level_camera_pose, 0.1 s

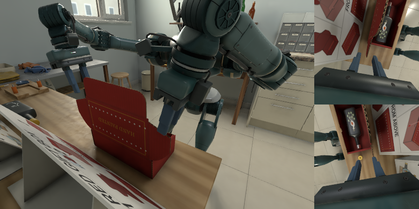R -242 180 473, 23 96 -14, -55 1 -84, 33. L 26 181 268, -22 97 12, 54 2 84, 33. Base. Camera 1155, 0 45 89, 100 -1 0
R439545368523596486445501416033 L506545317478597512554502584033 B500500500

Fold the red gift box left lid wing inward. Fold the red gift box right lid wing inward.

R435546365522597487445501417033
